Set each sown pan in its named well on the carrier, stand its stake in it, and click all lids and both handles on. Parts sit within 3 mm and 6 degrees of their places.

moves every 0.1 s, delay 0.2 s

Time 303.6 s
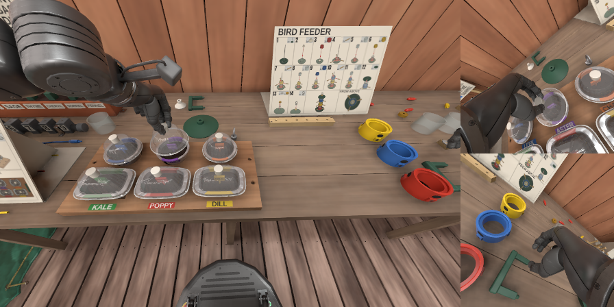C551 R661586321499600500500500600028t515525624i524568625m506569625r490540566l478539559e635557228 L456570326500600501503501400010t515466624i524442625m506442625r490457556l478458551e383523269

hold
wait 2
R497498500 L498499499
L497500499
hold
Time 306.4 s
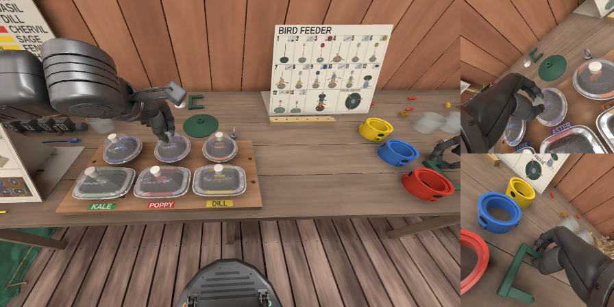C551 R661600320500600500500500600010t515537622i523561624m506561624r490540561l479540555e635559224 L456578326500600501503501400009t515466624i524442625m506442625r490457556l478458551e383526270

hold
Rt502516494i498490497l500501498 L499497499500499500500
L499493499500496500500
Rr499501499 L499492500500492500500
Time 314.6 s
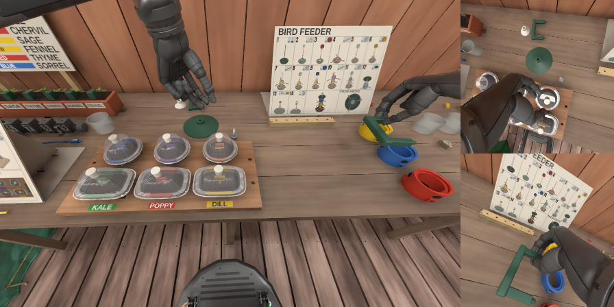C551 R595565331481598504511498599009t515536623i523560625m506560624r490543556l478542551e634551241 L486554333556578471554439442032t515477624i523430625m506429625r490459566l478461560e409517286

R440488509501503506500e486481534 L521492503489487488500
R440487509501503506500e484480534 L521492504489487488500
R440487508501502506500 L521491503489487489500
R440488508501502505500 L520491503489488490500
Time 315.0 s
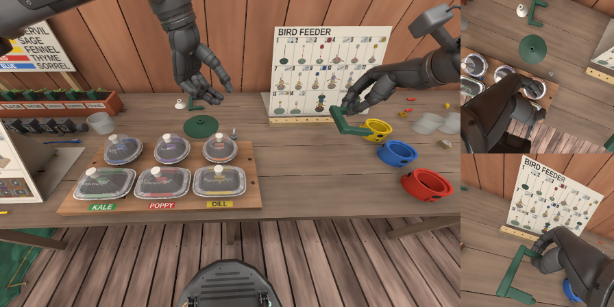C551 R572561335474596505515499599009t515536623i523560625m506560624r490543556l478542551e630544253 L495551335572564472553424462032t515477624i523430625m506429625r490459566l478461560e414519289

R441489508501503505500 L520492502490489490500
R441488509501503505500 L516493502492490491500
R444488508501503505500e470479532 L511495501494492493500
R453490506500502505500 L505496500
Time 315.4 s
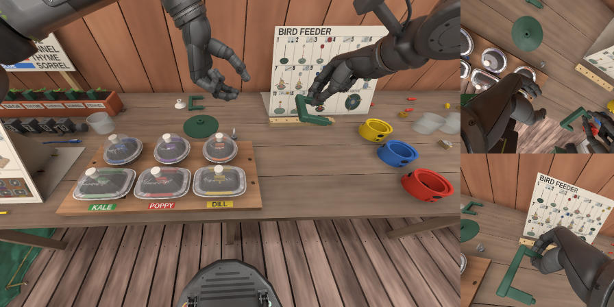C551 R546556339467594507519499598009t515536623i523560625m506560624r490543556l478542551e618534271 L505547337585547477545412484032t515477624i523430625m506429625r490459566l478461560e418521292

R466492504500502504500 L502498499
R481495502 L500499499500500500500
L500499499
R499499499
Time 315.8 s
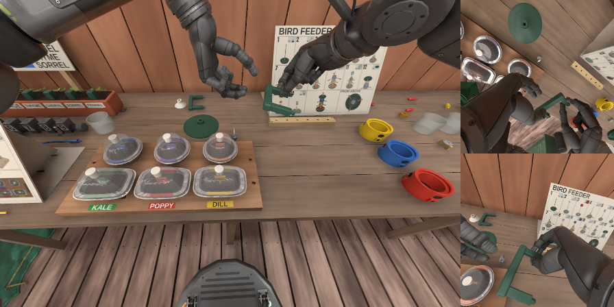C551 R529553342462592508522500597009t515536623i523560625m506560624r490543556l478542551e610529279 L508546337588542480541409490032t515477624i523430625m506429625r490459566l478461560e419522292

hold
hold
hold
hold
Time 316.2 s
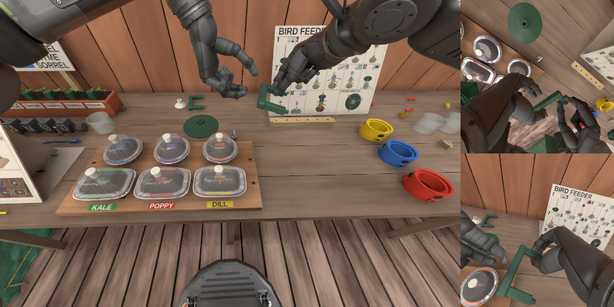C551 R528553342461592509522500597009t515536623i523560625m506560624r490543556l478542551e610529279 L508546337588543480542410490032t515477624i523430625m506429625r490459566l478461560e419522293

hold
hold
R500499498
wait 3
Ri498487495m500491497 L507505496497499497500
L515511494495498494500
L521514493495499495500e506510506
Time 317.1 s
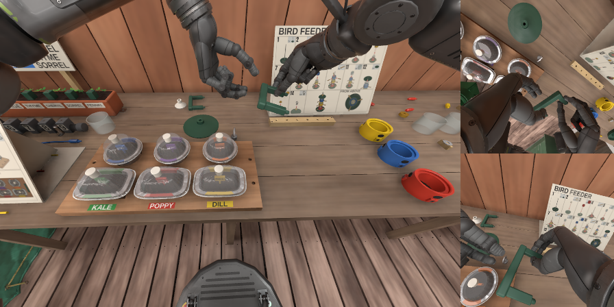C551 R529553342461592509522500597009t515536623i523560625m506560624r490543556l478542551e610529279 L508546337588542480541409490032t515477624i523430625m506429625r490459566l478461560e419522293

L521510494e510503504
L515505495
hold
R499499499
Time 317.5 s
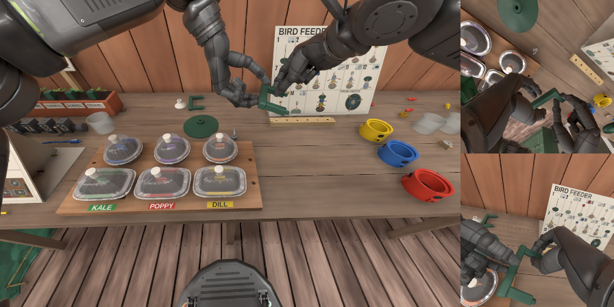C551 R529553342461592509522500597009t515536623i523560625m506560625r490543556l478542551e610529279 L516551335591537479537407496032t515477624i523430625m506429625r490459566l478461560e421525294

Lt500498500i500502500m500503500
L498499499t500496500i500504500m500505500
Lm500505500
Lt500497500i500504500m500505500
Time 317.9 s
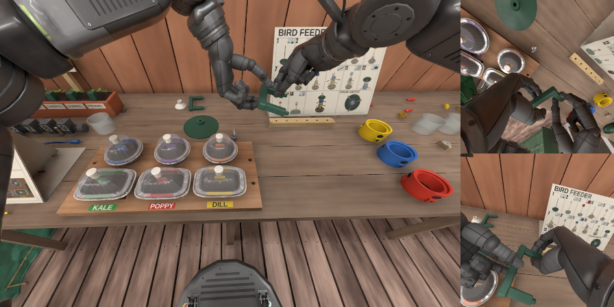C551 R529554342461592509522500597009t515536623i523560625m506560625r490543556l478542551e610529279 L516551335591537479537407496030t515476624i523431625m506431625r490459566l478461560e422525295

Lt500497501i500504501m500505500
Li500504500m500506499
Lt500496500i500505500m500500499
Lt500495500i500506500m500498500
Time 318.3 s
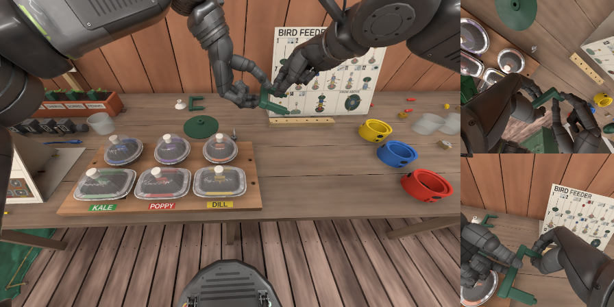C551 R529553342461592509522500597009t515537623i523560625m506560625r490543556l478542551e610529279 L516551335591537479537407496021t515472624i524435626m506437626r490459566l478461560e422525295

Lt499494500i500501500m500498500
hold
Lt500499499i500504499m500501500
Lt501490496i499511497m500505498r500500499l501499499
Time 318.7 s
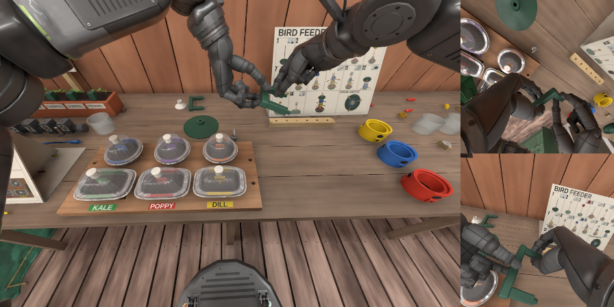C551 R529553342461592509522500597009t515537623i523560625m506561625r490543556l478542551e610529279 L516551335591537479537407496015t515467625i524438626m506436625r490459566l478461560e422525295

Lt502480492i498516495m500510496r500500497l501500497
Lt503473489i497518494m499512495l501500497
Rm499490495 Li496518493r500500497l501500497
Lr500500497l501500497
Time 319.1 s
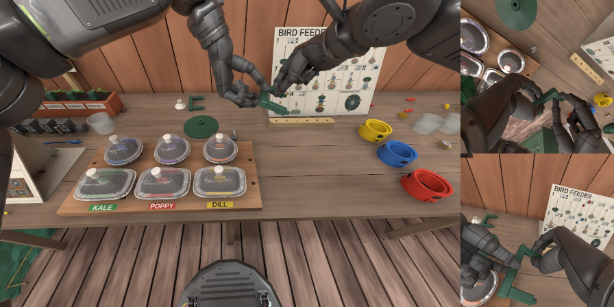C551 R529553342461592509522500597009t515537623i523560625m506560625r490543556l478542551e610529279 L516551335591537479537407496011t515465624i525439626m506439624r490459564l479461558e422525295

hold
Lr500500497l500500498
hold
Lr500499497l500499498
hold
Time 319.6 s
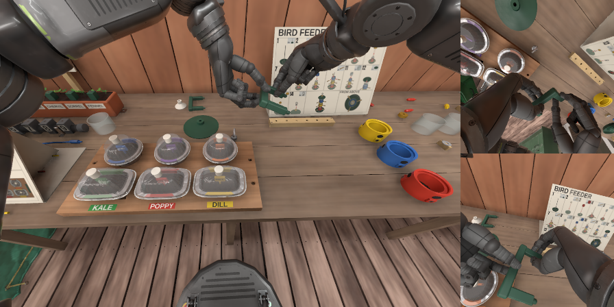C551 R529553342461592509522500597009t515537623i523560625m506560625r490543556l478542551e610529279 L516551335591537479537407496010t515465624i523439626m505440624r490460560l479461554e422525295

hold
Lr500499498l500499499
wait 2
Rt501511497i500494498m500495498 Lr499499499l500499499
Rt499500500i500499500m500499500
Rt500499500i500501500m500501500
Rt500499500i499502500m500502500
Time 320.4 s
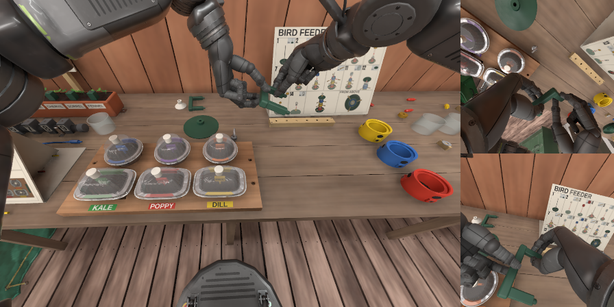C551 R529553342461592509522500597010t515535624i523560625m506561625r490543556l478542551e610529279 L516551335591537479537407496010t515465624i523439626m505440624r490458556l478458551e422525295

Rt500499500i500502500m500503500
Rt500498500i500503500m500503500
Rt500493500i500505500m500505500r500499504l500499503
Rt500493500i500504500
Rr500498507l501498506
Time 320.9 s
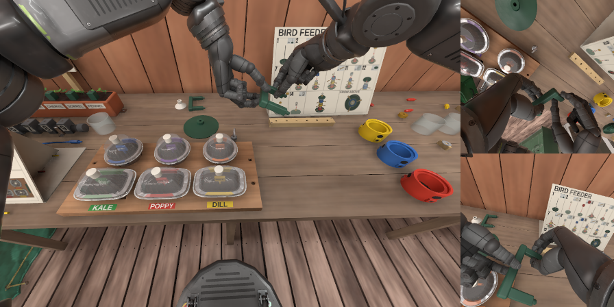C551 R529554342461592509522500597015t515533624i523563625m506564626r490543556l478542551e610529279 L516551335591537479537407496010t515465624i523440626m505440624r490458556l478458551e422525295

Ri501501500
Rr500500504l500500503
Rr500500502l500500502
Rr500500502l500500502
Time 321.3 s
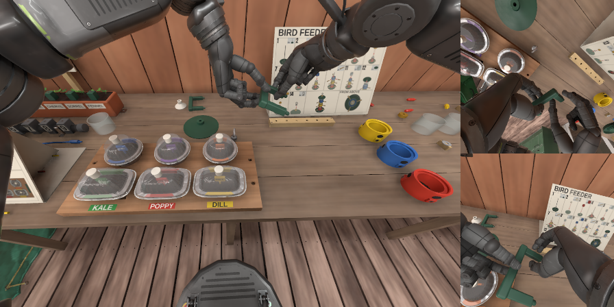C551 R529554342461592509522500597026t515526624i523567625m506567626r490540563l479539557e610529279 L516551335591537479537407496010t514465624i523440626m505440624r490458556l478458551e422525295

hold
Rr500500502
R499498499
R502491498
R506483497 L497498497
R509475496 L490497488502500502500
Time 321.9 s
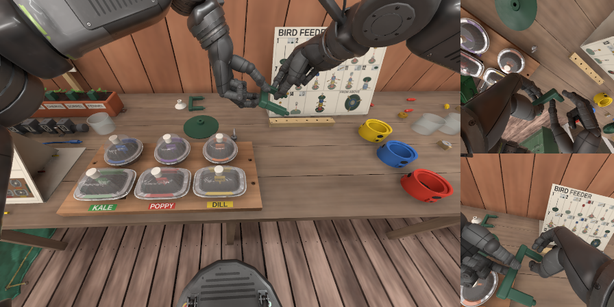C551 R529553342461592509522500597026t515526624i524567625m506567626r490541566l478539559e610529279 L516551335591537479537407496010t514465624i523440626m505440624r490458556l478458551e422525295

R510473496 L481495477503500506500
R508475496 L470494465505501509500
R506481497 L462493459505501512500
R503489498 L456494459506501513500e467480473
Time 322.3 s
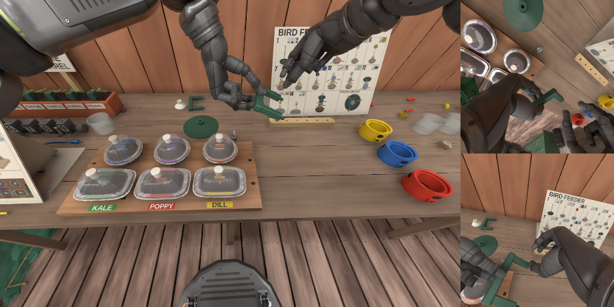C551 R533543341461592509522500597026t515526624i524567625m506567626r490541566l478539559e611527277 L510550328588543480543410492010t514465624i523440626m505440624r490458556l478458551e415522291

L452494462505500515500
L448496467505500516500
L445498474504499517500
L442500482503499518500
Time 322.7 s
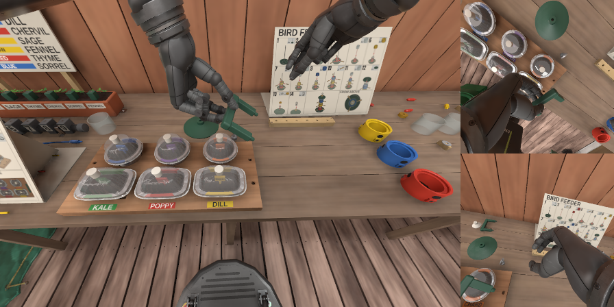C551 R534541341461592509522500597026t515526624i524567625m506567626r490541566l478539559e611526276 L492549314578560484559420486010t514465624i523440626m505440624r490458556l478458551e402515280

L440501488502498518500e478495476
L440502494502497518500e480496477
L440502497502496518500
L440502499501496518500
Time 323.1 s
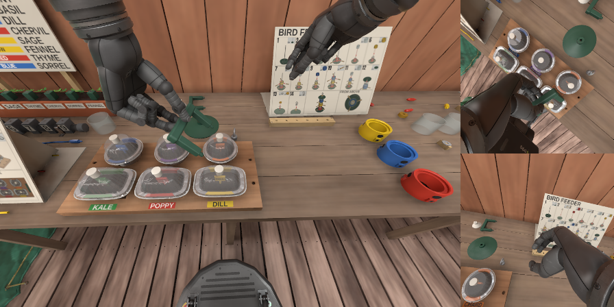C551 R534541341461592509522500597026t515526624i524567625m506567626r490541566l478539559e611526276 L472550309565575488573434485010t514465624i523440626m505440624r490458556l478458551e395513273

L440503498501496518500e483502482
R500499499 L440504499501496518500e486497478
L440504499501495518500e486497477
L440504499501495518500e486502480
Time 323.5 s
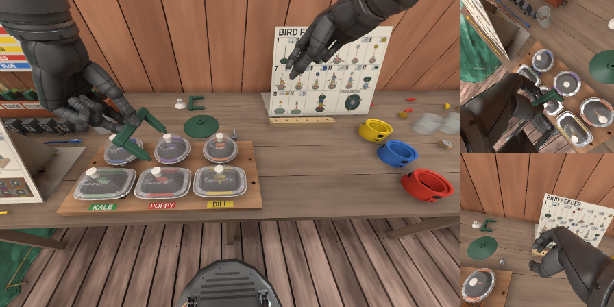C551 R534541341461592509522500597026t515526624i524567625m506567626r490541566l478539559e611526277 L448552309547588493587453488010t514465624i523440626m505440624r490458556l478458551e387514265

L441504499501494518500e486504482
L441504499501494518500e489499479
L441505499501494518500e491496477
L442510499501494517500e491499479
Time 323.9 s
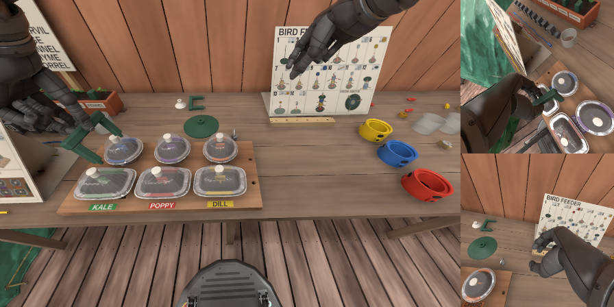C551 R534541341461592509522500597026t515526624i524567625m506567626r490541566l478539559e612526276 L422555309523597497597477495010t514465624i523440626m505440624r490458556l478458551e380514254

L446518499501494516500e489507485
L460532500501495512500
L475543500501497508500
L489543500
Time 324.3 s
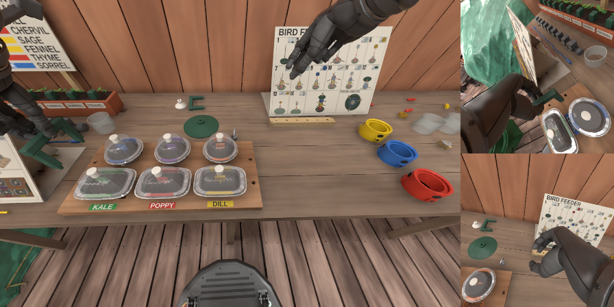C551 R534541341461592509522500597026t515526624i524567625m506567626r490541566l478539559e612526277 L403560309506600499600494501010t514465624i523440626m505440624r490458556l478458551e377514249

L497533499
L500518499
Lt505474489r500499500
hold
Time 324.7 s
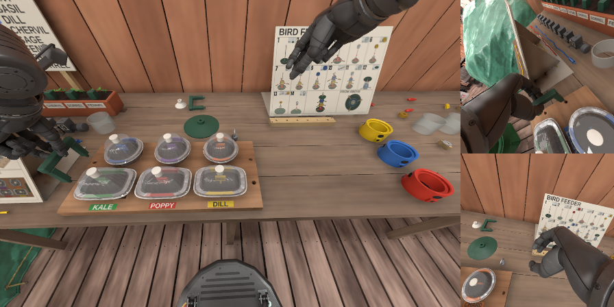C551 R534541341461592509522500597026t515526624i524567625m506567626r490541566l478539559e612526276 L398576309501600500600499503010t514465624i523440626m505440624r490458556l478458551e373522249

hold
L501499499
hold
R501499499
hold
R501499499
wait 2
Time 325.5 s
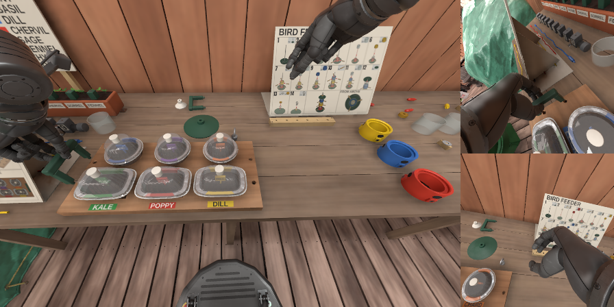C551 R534541341461592509522500597026t515526624i524567625m506567626r490541566l478539559e612526277 L398576309501600500600499503010t515465624i523440626m505440624r490457556l478458551e373522249

L501508501499502502500
L501517502498503504500
L501521502e504501510
L501517501e502501506
L501514499e501502504
L501513498
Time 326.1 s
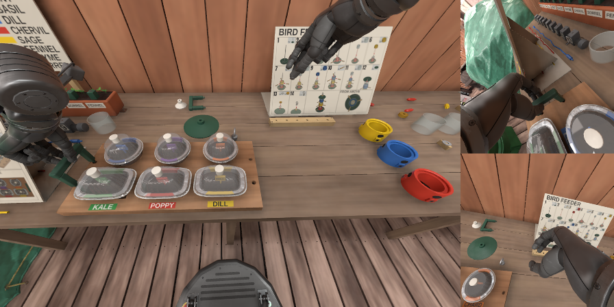C551 R534541341461592509522500597026t515526624i524567625m506567626r490541566l478539559e612526277 L398582309497600498600503500010t515465624i523440626m505440624r490457556l478458551e374523252

L500513498
L499511499t504474489i498516494
L498504500
L499499499
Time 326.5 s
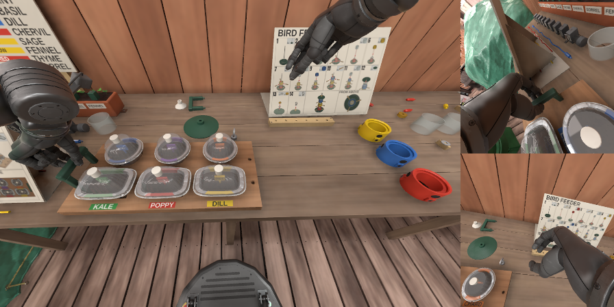C551 R534541342461592509522500597026t515526624i524567625m506567626r490541566l478539559e611527277 L398585310497600499600503500010t515465624i523440626m505440624r490457556l478458551e374523254

L499495499
L499492499
L499492499
hold
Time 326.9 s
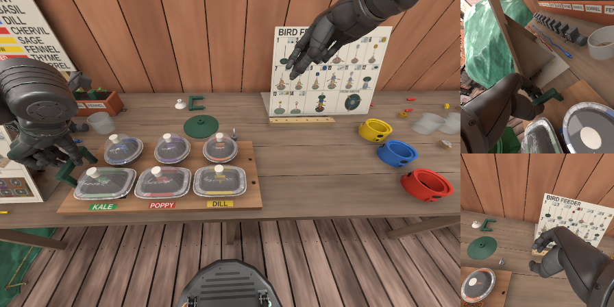C551 R534541341461592509522500597026t515526624i524567625m506567626r490541566l478539559e611526277 L399584309497600498600503500010t515465624i523440626m505440624r490457556l478458551e374523253

L500493499
hold
hold
hold
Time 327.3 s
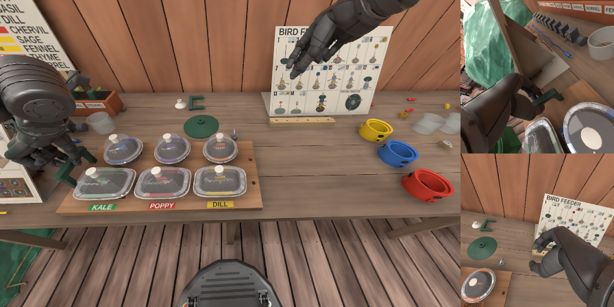C551 R534541341461592509522500597026t515526624i524567625m506567626r490541566l478539559e612526276 L399584309498600498600502500010t515466624i523440626m505440624r490457556l478458551e374523252

L500496500
L500498499t502479492i498512496m500507497
Lt501493498i500504499m500502499
Lt500501500i500499500m500499500
Lt500501500i500499500m500499500
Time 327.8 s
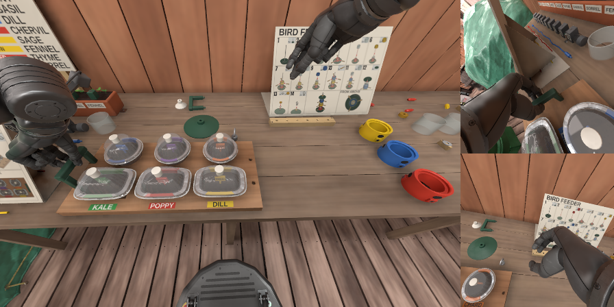C551 R534541341461592509522500597026t515526624i524567625m506567626r490541566l478539559e612526276 L399584309497600498600503500011t515466624i523440626m505440624r490457556l478458551e374523252

Lt500501500i499498500m500498500
Lt500501500i500498500m500498500
L500499500t500506499i500494499m500494500r500501501l500501501
Lt500509499i500493499m500492500r500501502
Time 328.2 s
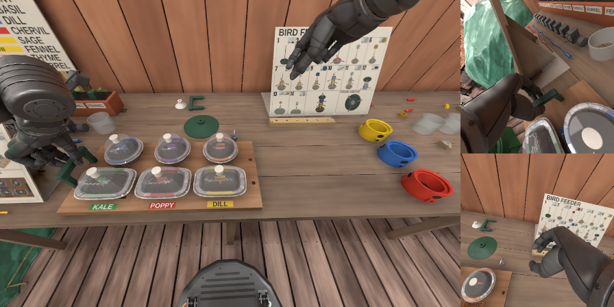C551 R534541341461592509522500597026t515526624i524567625m506567626r490541566l478539559e612526277 L398584309497600498600503500016t515469625i523438626m505438624r490457556l478458551e374523253

Lt500506500m501495501r500502506l501502505
Li500497500r500501504l501501503
Lr500503504l501501506
Lr500502504
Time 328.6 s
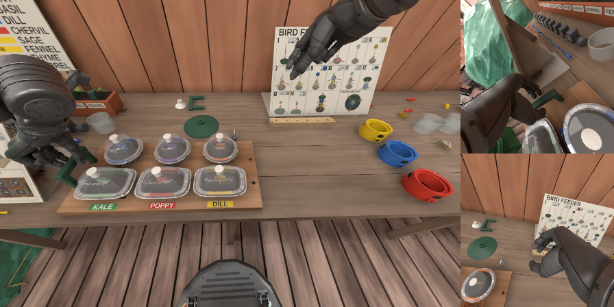C551 R534541341461592509522500597026t515526624i524567625m506567626r490541566l478539559e612526277 L398584310497600498600503500030t515476624i523431625m506431625r490459560l478460554e374523253

Ll500501504
Ll500500502
Lr500499501
Lr500499501
Lr500499501
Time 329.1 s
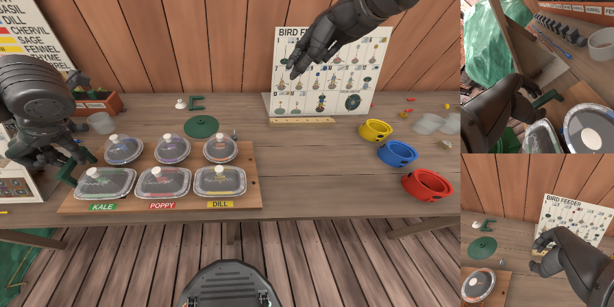C551 R534541341461592509522500597026t515526624i524567625m506567626r490541566l478539559e612526277 L398584310497600498600503500030t515476624i523431625m506431625r490460565l478461560e374523253

hold
L501499499m500499500
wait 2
L502485500
L503473503500502500500t500499500i500501500m500501500
L511468517500507500500t500495499m500502499e513482507
L519475534500512500500t500499500m500501500e521480519
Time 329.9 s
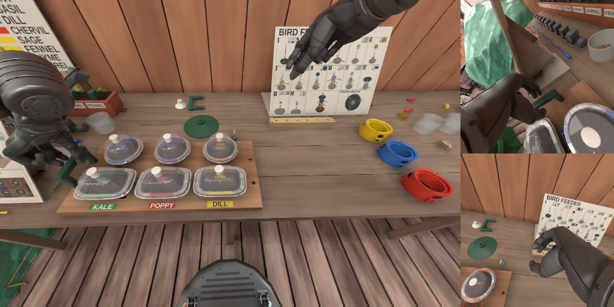C551 R534541341461592509522500597026t515526624i524567625m506567626r490541566l478539559e612526276 L399579310497600498600503500030t515476624i523431625m506430625r490460566l478461560e375522252

L527484547500516500500e527483530
L529493551500518500500e527490533
L530498552500519500500e527494533
L530499552501519499500e527497532
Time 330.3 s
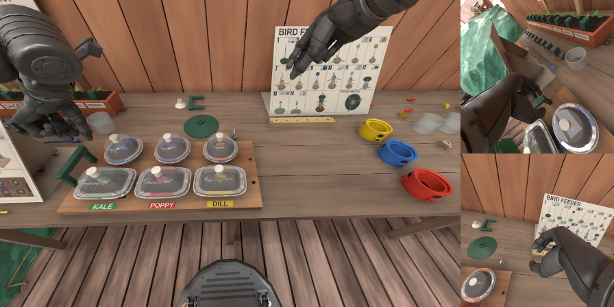C551 R534541341461592509522500597026t515526624i524567625m506567626r490541566l478539559e611526277 L406572324497600498599502484028t515474624i523432625m506431625r490460566l478461560e381516259

L530500552501519499500e528500531
L529500552501519499500e528503530
L530500552501520499500e528505529
L531499552501520499500
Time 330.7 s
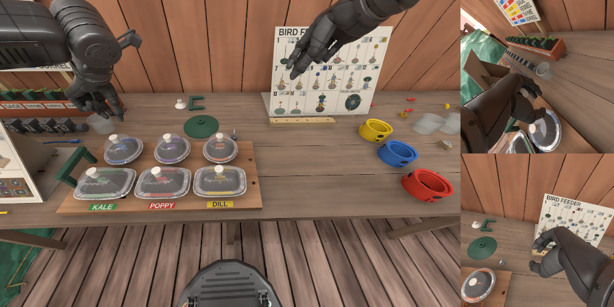C551 R534541341461592509522500597026t515526624i524567625m506567626r490541566l478539559e612526276 L418572344497600498591502460028t515474624i523432625m506431625r490460566l478461560e392514271

L532500548501520499500
L533500545501521499500
L533500540501521500500
L533500536501521500500e525510518
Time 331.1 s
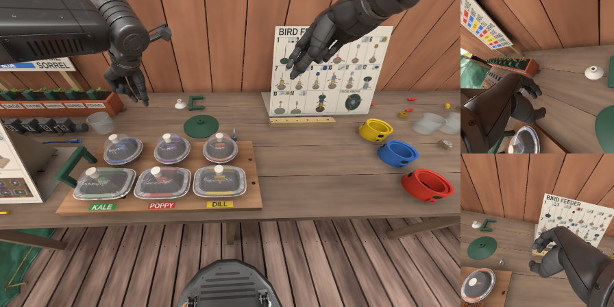C551 R534541341461592509522500597026t515526624i524567625m506567626r490541566l478539559e611526276 L432573365498600498575500434028t515474624i523432625m506431625r490460566l478461560e406518284

L534500531501522499500e524508516
L533500527501521499500
L533499525501521499500
L533501524501521499500
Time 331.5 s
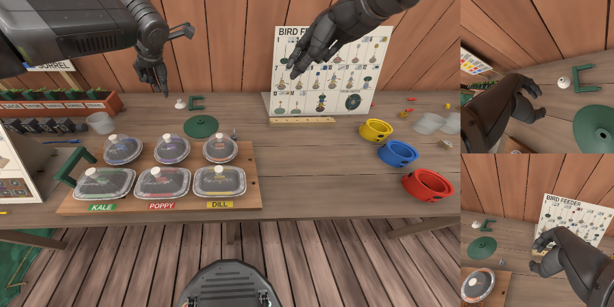C551 R534541341461592509522500597026t515526624i524567625m506567626r490541566l478539559e611526276 L443573377498600499557500418028t515474624i523432625m506431625r490460566l478461560e413520289

L533501524501521499500
L533503524501521499500
L532513523501520499500
L527523519501517499500
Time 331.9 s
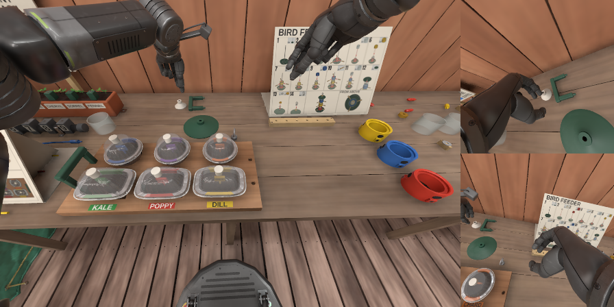C551 R534541341461592509522500597026t515526624i524567625m506567626r490541566l478539559e611526276 L456574387499600499532500405028t515474624i523432625m506431625r490460566l478461560e421526295

L517529512501511499500
L507527505
L500516500
L499506498
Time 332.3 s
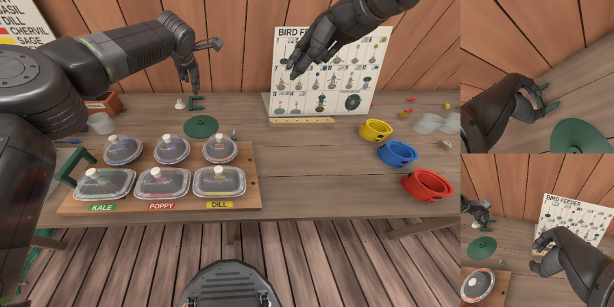C551 R534541341461592509522500597026t515526624i524567625m506567626r490541566l478539559e611526276 L466582394500600500512500401028t515474624i523432625m506431625r490460566l478461560e430534300

hold
L499499499500500500500
hold
hold
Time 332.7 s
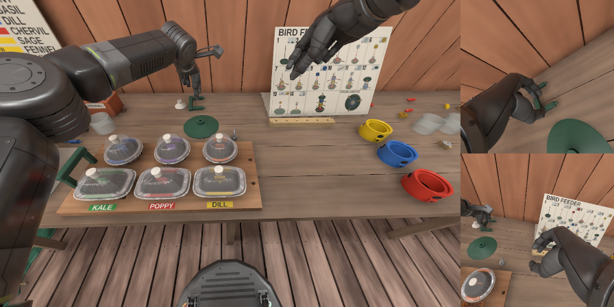C551 R534541341461592509522500597026t515526624i524567625m506567626r490541566l478539559e611526276 L466586394500600500512500401028t515474624i523432625m506431625r490460566l478461560e429536300

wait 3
L498498498
Le501497499
hold
hold
